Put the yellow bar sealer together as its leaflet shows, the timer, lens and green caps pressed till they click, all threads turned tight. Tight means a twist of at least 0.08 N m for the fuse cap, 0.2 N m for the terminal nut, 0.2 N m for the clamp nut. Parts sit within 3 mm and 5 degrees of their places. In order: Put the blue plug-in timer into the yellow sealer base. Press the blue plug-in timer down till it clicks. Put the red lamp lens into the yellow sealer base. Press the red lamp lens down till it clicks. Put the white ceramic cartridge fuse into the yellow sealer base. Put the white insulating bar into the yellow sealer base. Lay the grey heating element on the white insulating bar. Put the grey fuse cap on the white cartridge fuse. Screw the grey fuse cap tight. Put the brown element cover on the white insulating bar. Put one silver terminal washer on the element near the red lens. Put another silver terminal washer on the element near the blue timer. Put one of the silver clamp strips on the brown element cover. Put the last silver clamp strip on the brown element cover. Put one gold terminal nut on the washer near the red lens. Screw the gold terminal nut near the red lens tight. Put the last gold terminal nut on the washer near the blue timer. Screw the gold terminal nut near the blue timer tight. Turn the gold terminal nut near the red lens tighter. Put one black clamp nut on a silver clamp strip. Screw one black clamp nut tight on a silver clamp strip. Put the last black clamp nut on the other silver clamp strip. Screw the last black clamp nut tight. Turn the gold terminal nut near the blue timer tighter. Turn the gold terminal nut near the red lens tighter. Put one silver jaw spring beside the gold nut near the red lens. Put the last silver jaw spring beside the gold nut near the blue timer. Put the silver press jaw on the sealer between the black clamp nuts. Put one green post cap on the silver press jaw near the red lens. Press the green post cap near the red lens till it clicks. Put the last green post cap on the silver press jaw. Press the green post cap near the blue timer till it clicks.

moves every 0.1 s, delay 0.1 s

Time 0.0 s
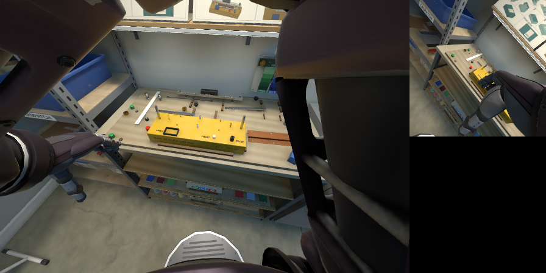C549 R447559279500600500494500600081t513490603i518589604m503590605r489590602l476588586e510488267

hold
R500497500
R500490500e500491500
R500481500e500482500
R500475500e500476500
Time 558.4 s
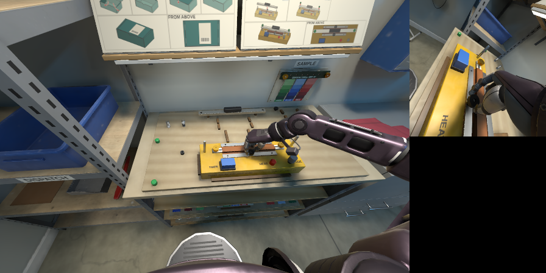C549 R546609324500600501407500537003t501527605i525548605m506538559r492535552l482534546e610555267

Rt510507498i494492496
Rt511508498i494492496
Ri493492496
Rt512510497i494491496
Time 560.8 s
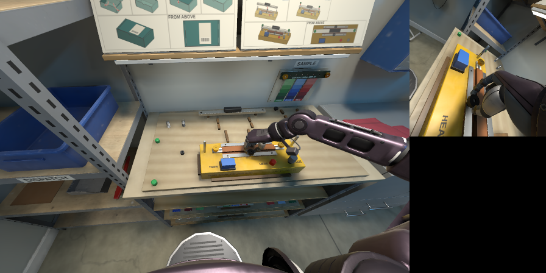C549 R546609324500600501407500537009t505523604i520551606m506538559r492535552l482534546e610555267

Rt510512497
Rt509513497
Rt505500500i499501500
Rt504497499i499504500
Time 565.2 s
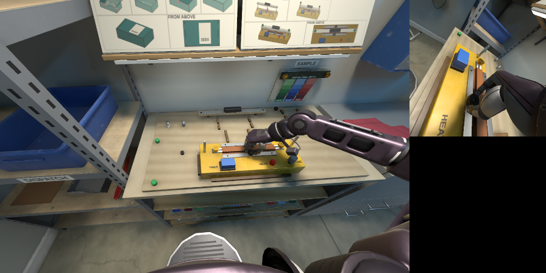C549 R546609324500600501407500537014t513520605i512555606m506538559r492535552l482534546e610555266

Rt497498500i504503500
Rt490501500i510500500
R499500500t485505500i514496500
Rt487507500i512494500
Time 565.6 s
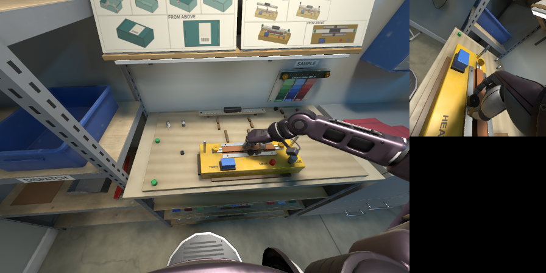C549 R546609324500600501407500537016t505519605i521557606m506538559r492535552l482534546e610555267

Rt495508499i505492499
Rt504511499i497489498
Rt509512499i493487497
Rt510508500
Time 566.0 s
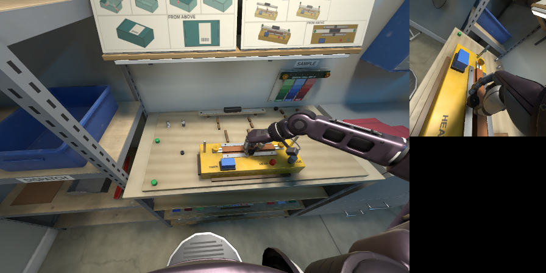C549 R546609324500600501407500537004t500527604i526549605m506538559r492535552l482534546e610555267

Rt510507500i494491497
Rt511507499i494491496
Rt511508498i493491496
Rt511508497
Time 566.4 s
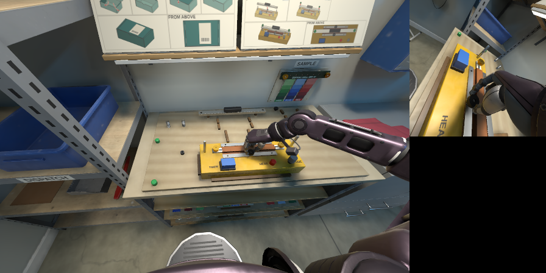C549 R546609324500600501407500537007t503525605i523550606m506538559r492535552l482534546e610555267

Rt512509497i494490496
Rt512510497i495490496
Ri495489496
Rt510512497
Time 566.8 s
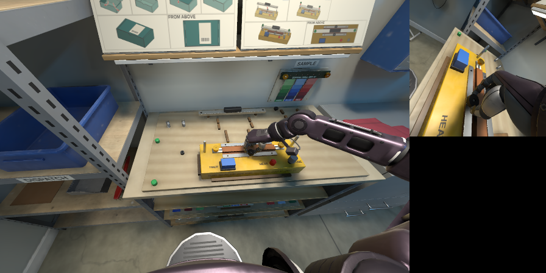C549 R546609324500600501407500537011t508522604i516553606m506538559r492535552l482534546e610555266

Rt506500500i497501500
Rt505497500i499503500
Rt504496500i499505500
Rt500497499i501503499
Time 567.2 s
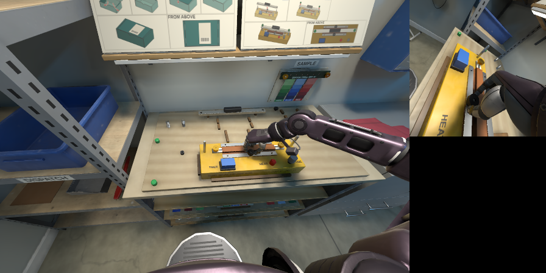C549 R546609324500600500407500537016t514519605i513556606m506538559r492535552l482534546e610555267

Rt492499499i507501499
Rt486503500i512497500
Rt485506500i513494500
Rt492508500i508493500
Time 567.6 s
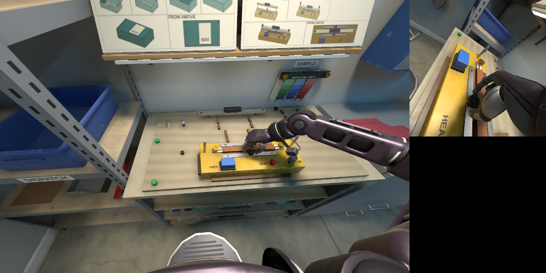C549 R546609324500600501407500537014t502520605i524555606m506538559r492535552l482534546e610555267

Rt500510500i500491499
Rt507512499i494488497
Rt509512499i493488496
Rt510507500i494491497
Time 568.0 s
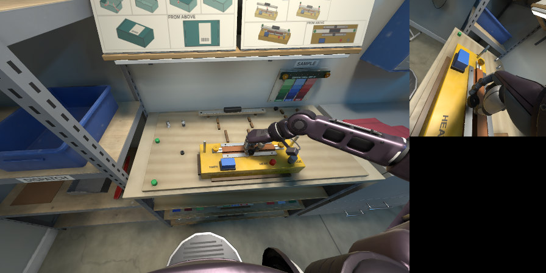C549 R546609324500600501407500537004t500527604i525549605m506538559r492535552l482534546e610555267

Rt511507500
Rt511507498i494491496
Rt511508498i494491496
Rt512508497i494490496
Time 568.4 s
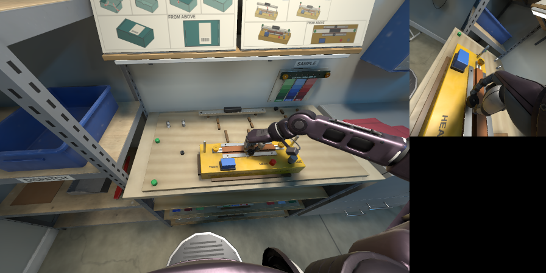C549 R546609324500600501407500537007t503525604i521551606m506538559r492535552l482534546e610555267

Rt512509497i494490496
Rt511511497
Rt510512497
Rt509513497
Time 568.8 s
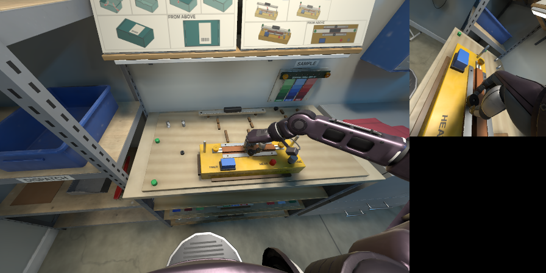C549 R546609324500600501407500537011t509522605i514553606m506538559r492535552l482534546e610555266

Rt505498500i498502500
Rt504495500i498505500
Rt502495500
Rt496498500i504502500
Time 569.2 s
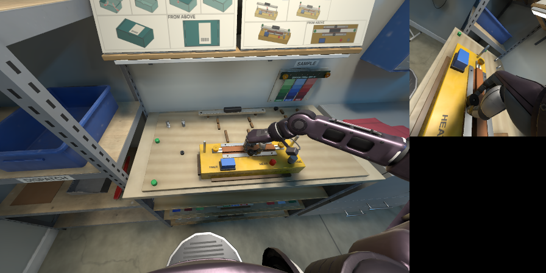C549 R546609324500600500407500537017t513518605i512557606m506538559r492535552l482534546e610555267

Rt489502500i511498500
Rt485506500i514494500
Rt489508500i511493500
Rt497509500i503492499
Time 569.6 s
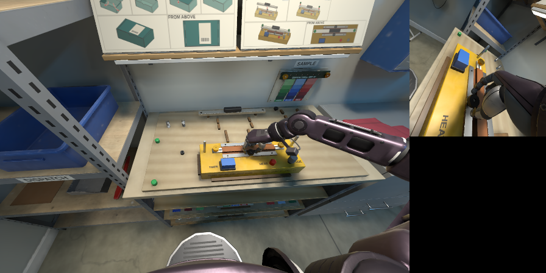C549 R546609324500600501407500537011t499521605i526553606m506538559r492535552l482534546e610555267

Rt505511499i496489497
Rt509512498i493488496
Rt511508499i494490497
Ri494491497
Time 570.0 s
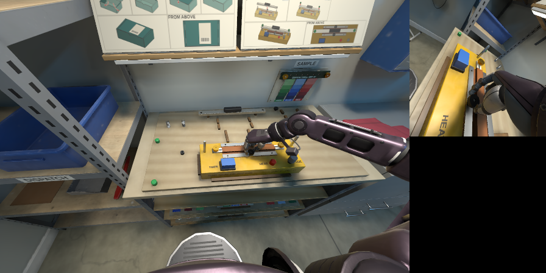C549 R546609324500600501407500537004t501527604i525549605m506538559r492535552l482534546e610555267

hold
Rt510508498i493491496
Rt511509498i493491496
Rt511509497i493490496
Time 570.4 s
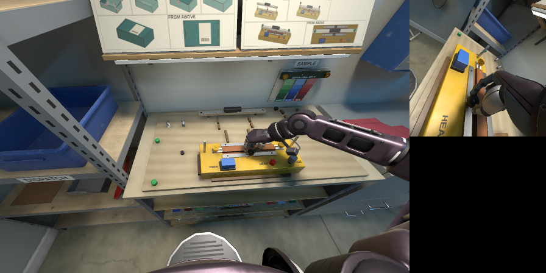C549 R546609324500600501407500537008t505524605i520551606m506538559r492535552l482534546e610555267

Rt511511497i495490496
Rt510512496i497489496
hold
Rt503500499i498501500
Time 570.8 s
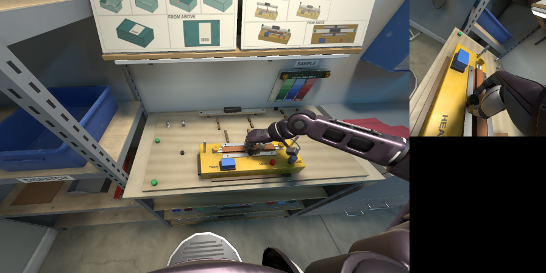C549 R546609324500600501407500537011t513522605i514553606m506538559r492535552l482534546e610555266

Rt502497500i498504500
Rt501496500i498505500
Rt497497500i502503500
Rt491500500i509500500
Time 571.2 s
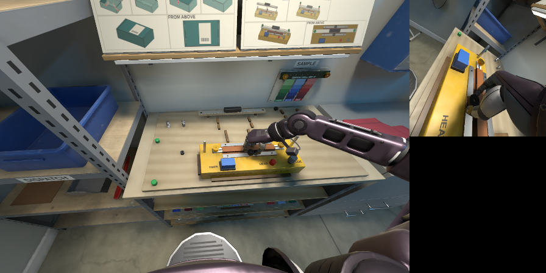C549 R546609324500600501407500537017t514518605i512557606m506538559r492535552l482534546e610555267

Rt486504500i514496500
Rt486507500i513494500
Rt493508500i506492499
Rt502510499i498490498
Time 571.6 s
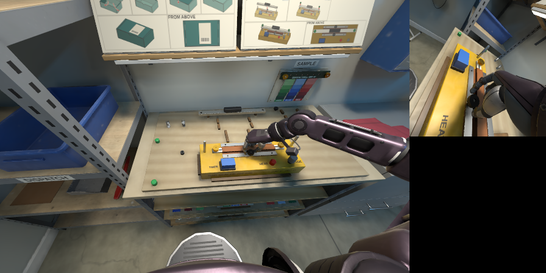C549 R546609324500600501407500537010t498523605i527552606m506538559r492535552l482534546e610555267

Rt509512499i493488497
Rt511508499i494490497
hold
Rt510506499i495492497
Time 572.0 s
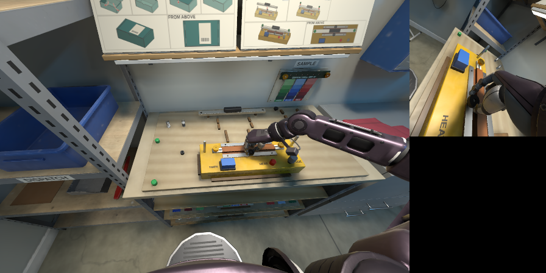C549 R546609324500600501407500537004t502527605i525548606m506538559r492535552l482534546e610555267

R499500499t510507498i494492496
Rt511508498i493492496
Rt511509497i493491496
Rt511510497i494491496
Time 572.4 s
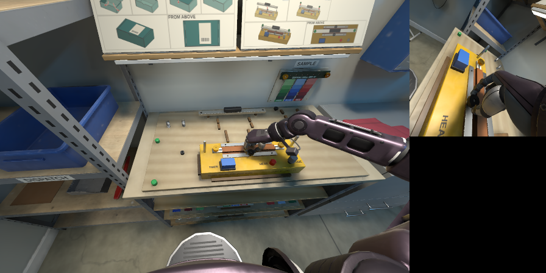C549 R546609324500600501407500537009t506523605i519551606m506538559r492535552l482534546e610555267

Rt510511496
Rt509512496i498489496
Rt505500500i498501500
Rt503498500i498503500
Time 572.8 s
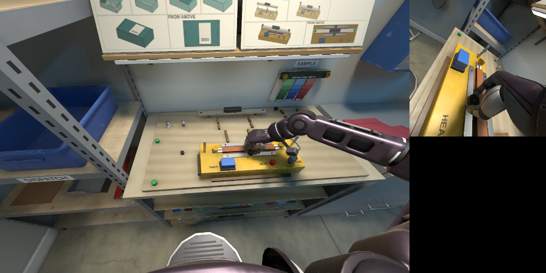C549 R546609324500600501407500537012t512521604i513553605m506538559r492535552l482534546e610555266

Rt503496500i499505500
Rt500497500i500504500
Rt493498500i506502500
Rt487502500i512498500
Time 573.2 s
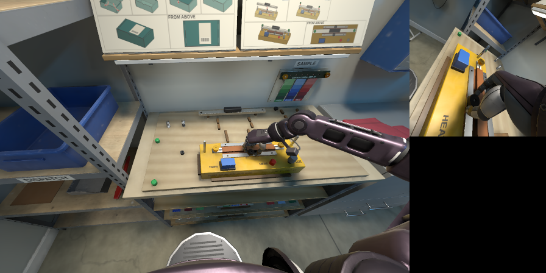C549 R546609324500600501407500537018t513518605i514558606m506538559r492535552l482534546e610555267

Rt485506500i514494500
Rt490508500i509492500
Rt498510500i501491499
Rt506512499i494488497
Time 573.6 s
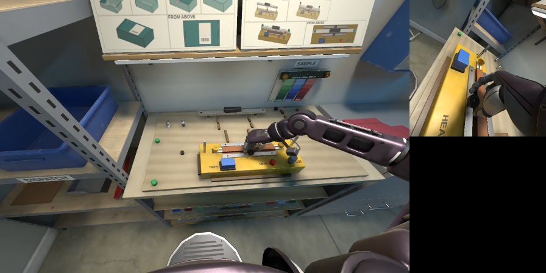C549 R546609324500600501407500537007t499525605i527550606m506538559r492535552l482534546e610555267

Rt510512498i493488496
Rt510507499i494491497
Rt510506499i495492497
Rt510506499i494492497
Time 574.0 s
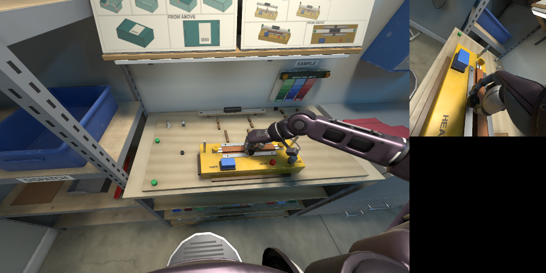C549 R546609324500600501407500537005t502526604i523549606m506538559r492535552l482534546e610555267

Rt511507498
Rt511509498i494491496
Rt511510497i494491496
Rt511511497
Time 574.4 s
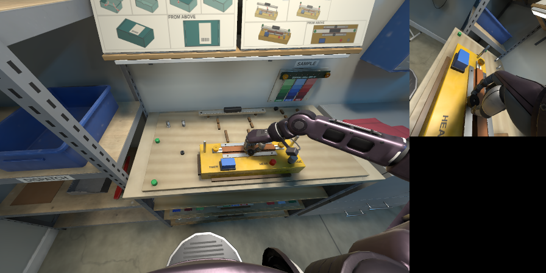C549 R546609324500600501407500537010t506523605i518552606m506538559r492535552l482534546e610555267

Rt510512496i497489496
hold
Rt504499500i498502500
Rt503496500i499505500
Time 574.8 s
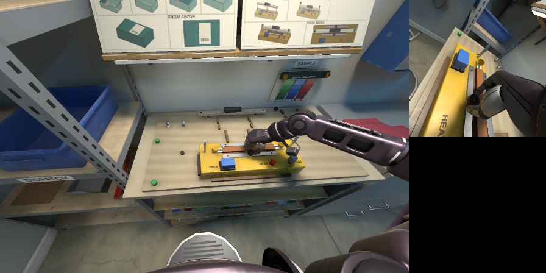C549 R546609324500600501407500537012t513521605i513553606m506538559r492535552l482534546e610555266

Rt502496500i499505500
Rt496497500i503503500
Rt489501500i509499500
Rt485505500i514495500
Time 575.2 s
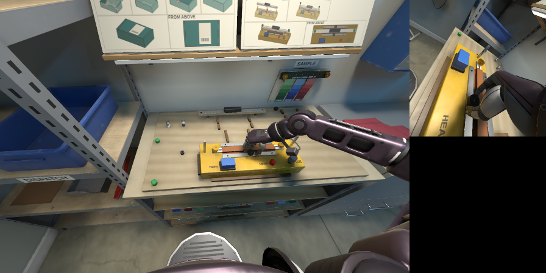C549 R546609324500600501407500537018t510517605i516558606m506538559r492535552l482534546e610555267

Rt487507500i512494500
Rt495509499i505492499
Rt504511499i497490498
Rt509513499i493487497
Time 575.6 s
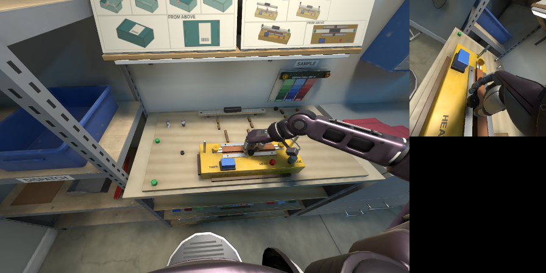C549 R546609324500600501407500537005t500526604i526549605m506538559r492535552l482534546e610555267

Rt511507500i494490497
hold
Rt510507498i494492496
Rt510507498
